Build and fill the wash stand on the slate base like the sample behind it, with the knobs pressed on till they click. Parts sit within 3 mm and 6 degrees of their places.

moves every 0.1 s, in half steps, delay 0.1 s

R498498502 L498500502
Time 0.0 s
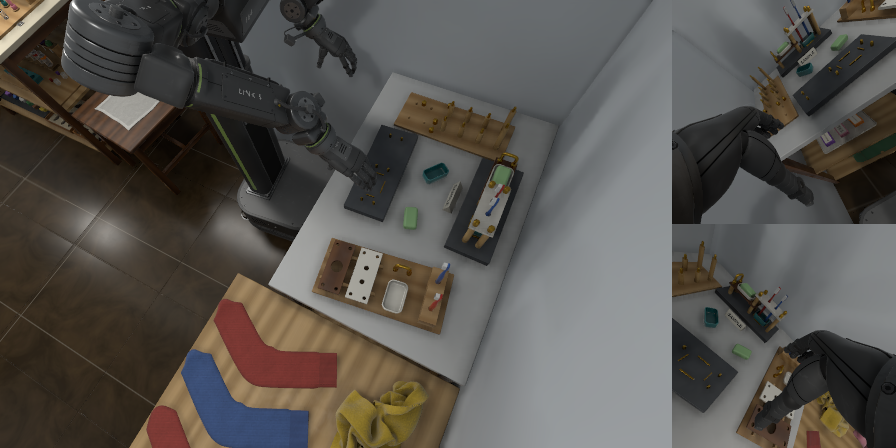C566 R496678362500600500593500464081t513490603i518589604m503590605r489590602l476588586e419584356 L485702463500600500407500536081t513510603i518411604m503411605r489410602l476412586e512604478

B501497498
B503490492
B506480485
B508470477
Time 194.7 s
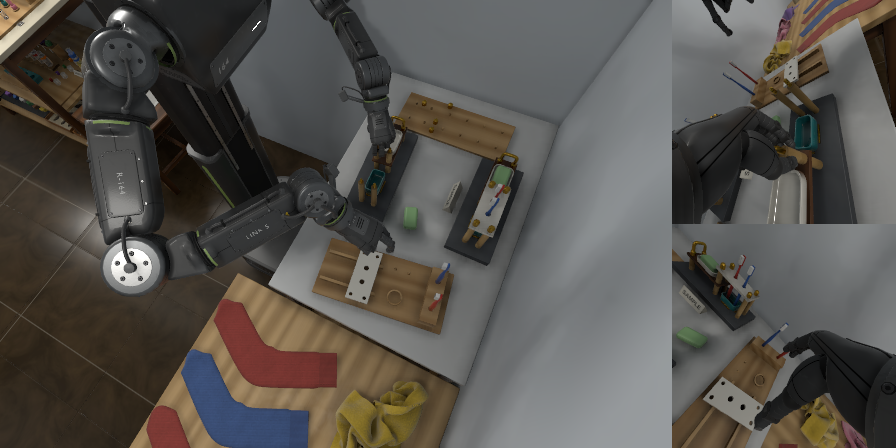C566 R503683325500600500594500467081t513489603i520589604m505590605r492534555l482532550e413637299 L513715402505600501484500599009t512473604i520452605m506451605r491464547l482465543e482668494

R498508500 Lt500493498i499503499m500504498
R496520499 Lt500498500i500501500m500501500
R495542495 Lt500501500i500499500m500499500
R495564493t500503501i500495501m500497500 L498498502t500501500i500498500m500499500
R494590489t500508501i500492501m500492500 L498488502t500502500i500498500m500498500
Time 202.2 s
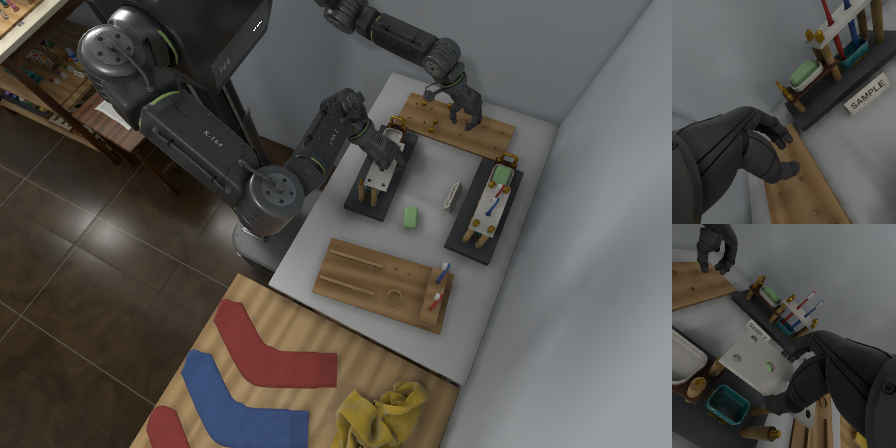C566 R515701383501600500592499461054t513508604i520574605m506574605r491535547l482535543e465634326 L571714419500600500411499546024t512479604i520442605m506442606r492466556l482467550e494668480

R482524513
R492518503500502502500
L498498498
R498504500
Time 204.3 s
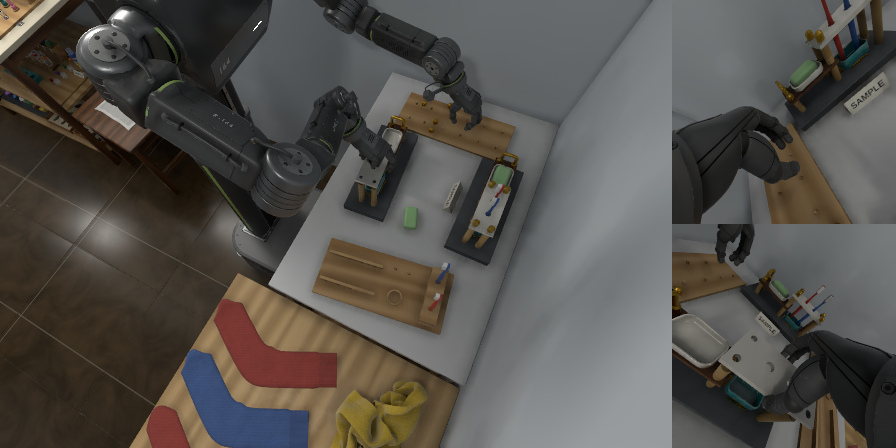C566 R511706387499600498592500460054t513508604i520574605m505574605r491536547l482535543e470630331 L571714419500600500411500546024t512479604i520442605m506442606r492466556l482467550e494668480

R498512498
R498512498
R496512501
R496512501
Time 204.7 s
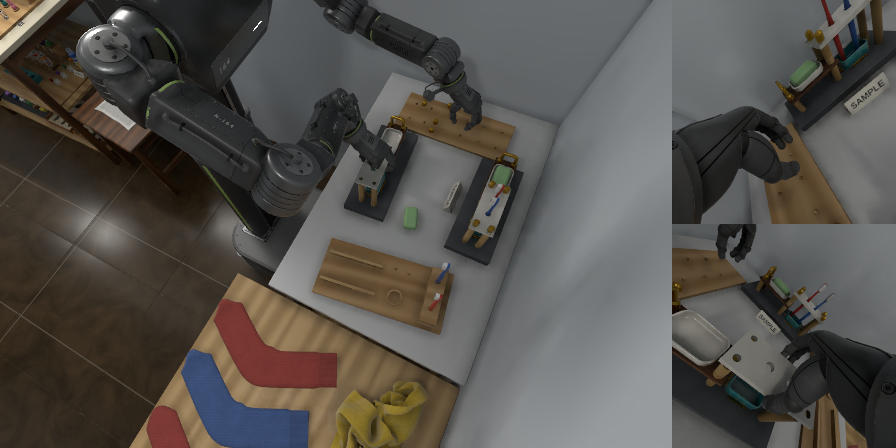C566 R511708387499600497592500460054t513508604i520574605m505574605r491536547l482535543e470631332 L571714419500600500411500546024t512479604i520442605m506442606r492466556l482467550e494668480

R498512500
R498512498
hold
hold
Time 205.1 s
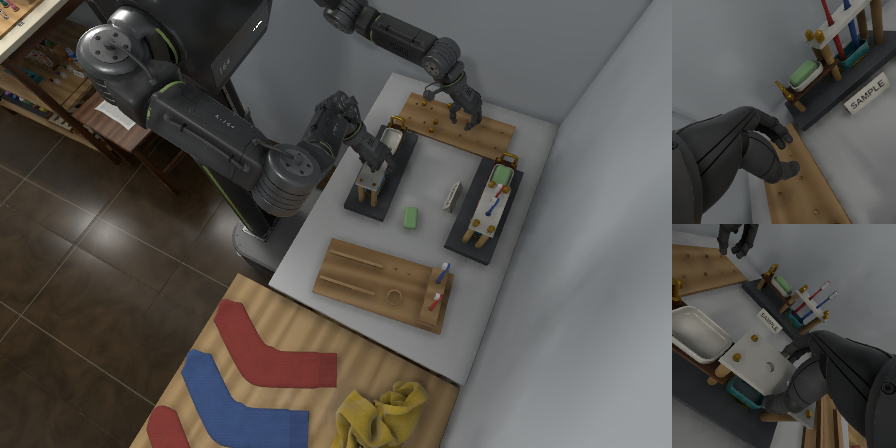C566 R511710387499600497592500460054t513508604i520574605m505574605r491536547l482535543e469633332 L571714419500600500411500546024t512479604i520442605m506442606r492466556l482467550e494668480

hold
Rt500510499i500495500m500495499 L491500506
Rt500503500i500498500m500498500 L480506515500502500500
Rt500499500i500501500m500501500 L465520532500506500500
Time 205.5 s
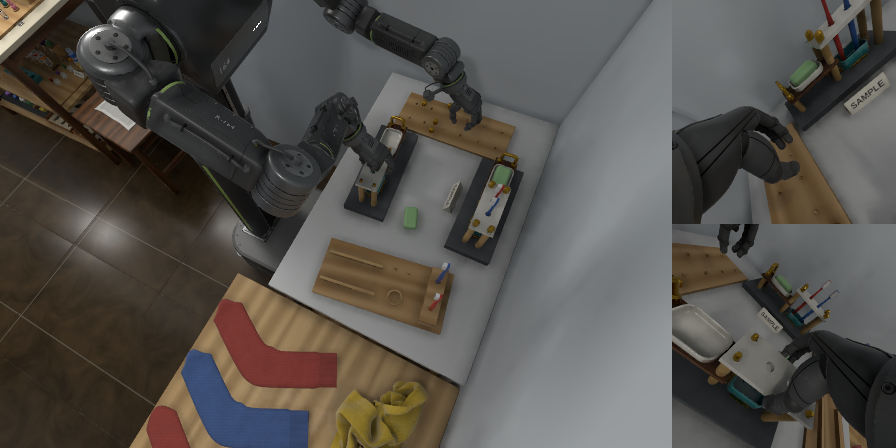C566 R511711387499600497592500460054t513507604i520574605m505574605r491536547l482535543e469633332 L570714420500600500411500546024t512479604i520442605m506442606r492466556l482467550e493668480

Rt500499500i500502500 L449536549500510498500
R496488501t500499500i500502500m500502500 L437552561500512498500
R496476501t500498500i500503500m500503500 L433560562500512498500
R495464497500498500500t500494500i500504500m500505500r500499501l500500501e504474489 L445556550
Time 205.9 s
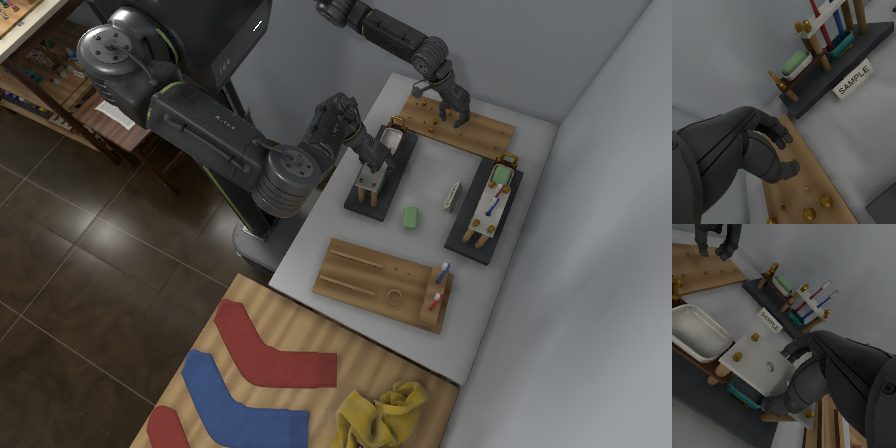C566 R511711387499600497592500460058t513505604i520576605m505575605r491536547l482535543e469633332 L564719427500600500414500550024t512479604i520442605m506442606r492466556l482467550e487669488

R494458487500496500500i500502500m500503500r500498503l501498502e501468480 L461548535500506500500
R486464466500492500500m500501500r500499505l500498504e489464459 L479534518
R478476439500488500500t500497500i500502500m500501500l500499503e471466438 L489522508
R467488408502484500500t500493500i500507500m500507500r500500502e451460415
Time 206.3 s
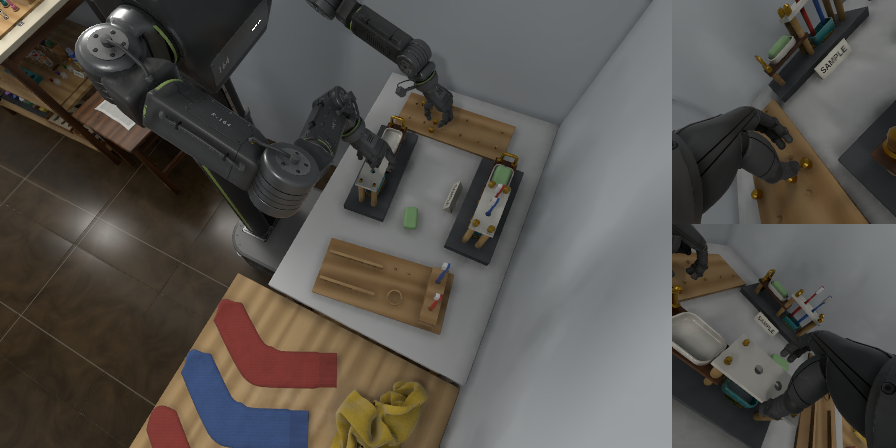C566 R510705385499600497593500462066t513500604i520579605m505579605r492534550l482533545e469628329 L556728434501600500416501554024t512479604i520442605m506442606r492466556l482467550e481668494

R457496386502480500500t500490499i500508500m500510500r500500502l501500501e431454400
R452500372502476500500i500507499l501500501e409456393
R449504366502472500500r500500502l500500501e383470394
R449510365502472500500r500500502l500500501e362484399
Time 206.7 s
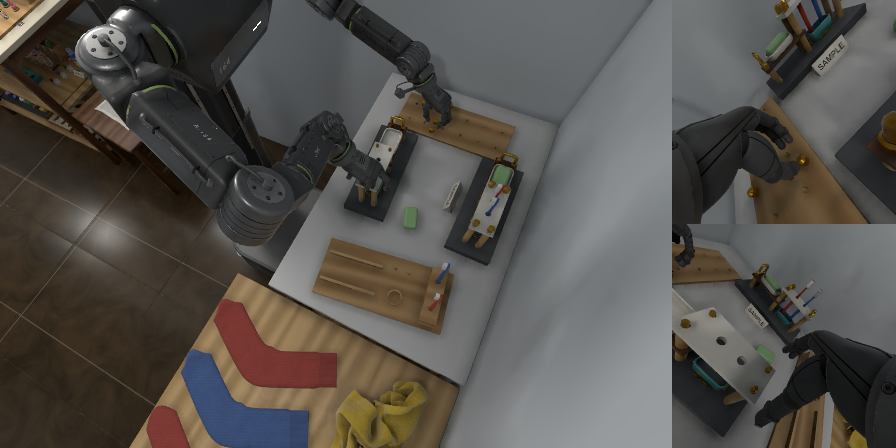C566 R504703368500600498596500473081t513490604i520587605m505588606r492534553l482533547e459622313 L556729434500600500416500554024t512479604i520442605m506442606r492466556l482467550e481668495

R449512365502470500500l500500501e352488413 L498500500
R447516365500470500500l500500501e351492432
R449518365500470500500r500500501l500500501e358490449
R449520365500472500500l501500501e374484464 L498498500
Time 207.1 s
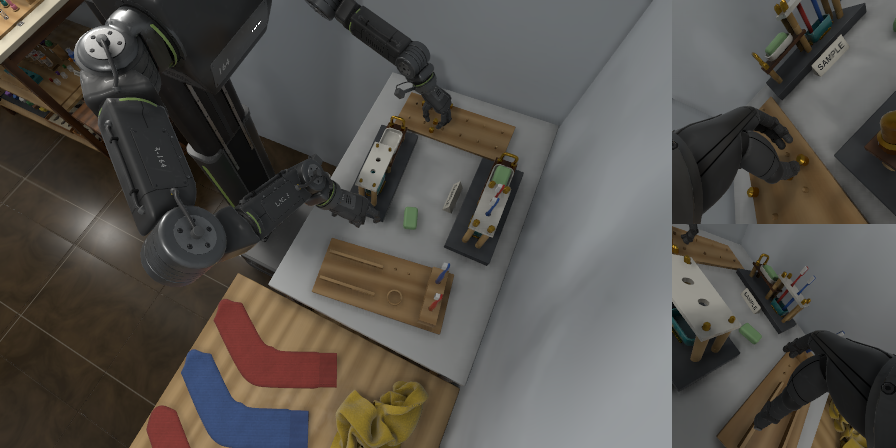C566 R496705346500600499599500490081t513489603i520589604m505589605r492534555l482533549e435619298 L556729434500600500416500554024t512479604i520442605m506442606r492466556l482467550e481669495

R451522366502474500500l501500501e397482477
R456524380502478500500e423484486
R463526399502482500500
R474524427500486500500
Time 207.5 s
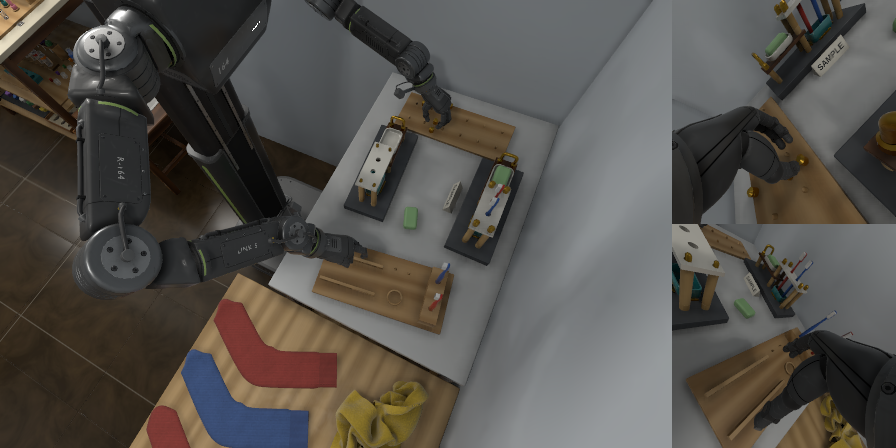C566 R488709323500600500600500506081t513489603i520589604m505589605r492534556l482533550e416616293 L556729434500600500416500554024t512479604i520442605m506442606r492466556l482467550e481669494

R482522454500490500500
R490514479
hold
hold
